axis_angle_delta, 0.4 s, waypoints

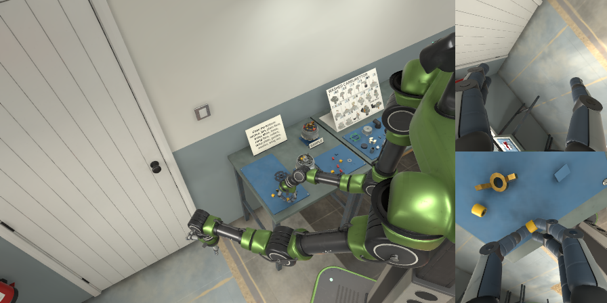R 473 -243 859, 0 0 -100, -95 -30 0, 4, tips 0 -11 144, 12 14 147, -12 8 145. L 727 221 1018, 48 0 -88, -88 0 -48, 126, tips 0 75 145, 12 -74 147, -12 -74 147. Base. Camera 211 614 2184, 40 -58 -71, -89 -43 -15

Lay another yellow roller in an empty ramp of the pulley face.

right position: -1.2 -5.5 5.3; rotation: 0.24 0.26 0.93 9.4; gripper: 0.0; thumb: 0.0 0.3 -0.1; index: 0.0 -0.7 -0.2; middle: 0.0 -0.1 0.1
left position: 0.0 0.0 0.0; rotation: 0.66 -0.75 0.02 0.1
base: 0.0 0.0 0.0
